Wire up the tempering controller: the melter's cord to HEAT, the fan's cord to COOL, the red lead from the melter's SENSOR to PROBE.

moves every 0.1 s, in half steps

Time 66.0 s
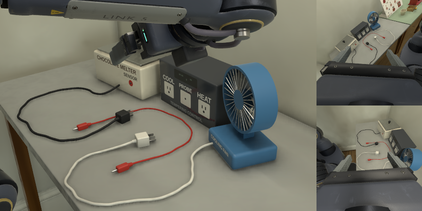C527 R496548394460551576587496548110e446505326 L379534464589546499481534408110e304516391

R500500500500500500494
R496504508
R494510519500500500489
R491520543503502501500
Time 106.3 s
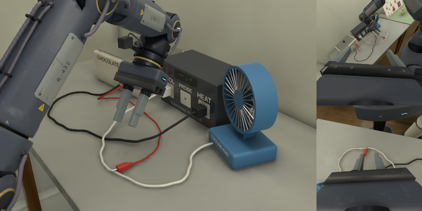C527 R478606437459576450423501564032e473526403 L379534464589546499481534408110e303516391

R507534458500552500500
R509538463501532502500
R506530473500514500500
R504522480
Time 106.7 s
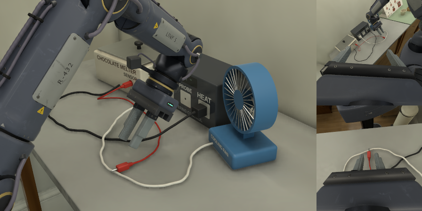C527 R480614429447576463444500583032e477524396 L380534464589547499481534408110e304516391

R501510491
R501504496
hold
hold
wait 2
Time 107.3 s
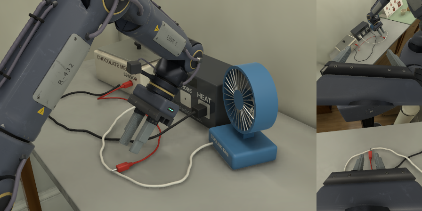C527 R480615428447576463444501583032e477524396 L380534464589547499481534408110e304516391

R497506497
R492516494503502501500
R487528492503506501500
R482536489502508499500
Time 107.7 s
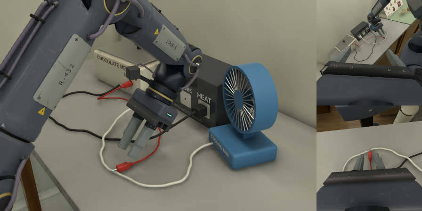C527 R479619428446576465445500584032e478525396 L380534464589547499481534408110e303516391

R484534490
R489530493500502500500
R494520494
R496512495
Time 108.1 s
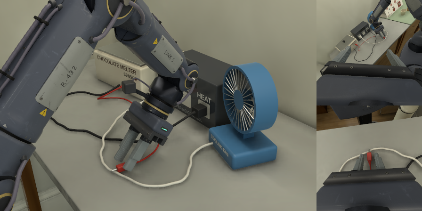C527 R477625426445576466447500585032e479526398 L379534464589547499481534408110e303516391

R497504497
hold
hold
R499500498502500499468
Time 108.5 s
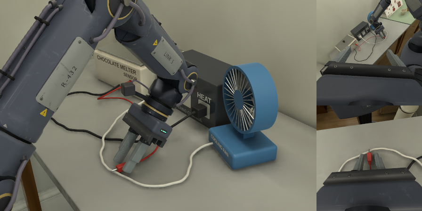C527 R476626426445576466447500585032e479527398 L380534464589547499481534408110e304516391

hold
hold
hold
hold
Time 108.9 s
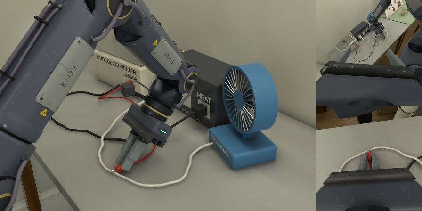C527 R476626426445577467447499585013e479526398 L380534464589547499481534408110e304516391

hold
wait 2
R501486502
R502470506
R505450509500488500500
